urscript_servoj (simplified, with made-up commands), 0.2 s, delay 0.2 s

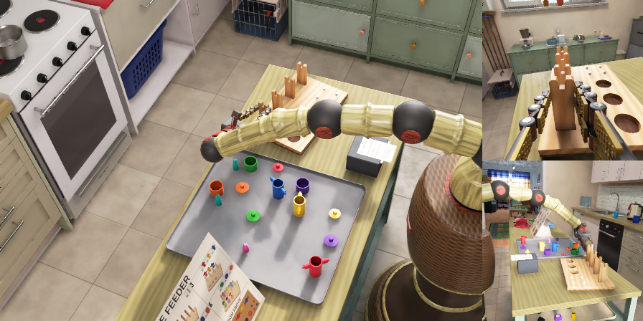R joints 12 76 12 39 -67 96 -47, 678 -391 112, -50 -83 -25, -85 53 -3, 36. Torso joints 249. Base. Camera 557 1012 1580, 9 -63 -77, -100 -6 -7
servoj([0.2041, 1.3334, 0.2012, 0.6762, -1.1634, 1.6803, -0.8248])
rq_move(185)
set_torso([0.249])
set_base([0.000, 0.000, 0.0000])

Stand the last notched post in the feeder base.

servoj([0.2041, 1.3319, 0.2027, 0.6793, -1.1551, 1.6760, -0.8308])
rq_move(204)
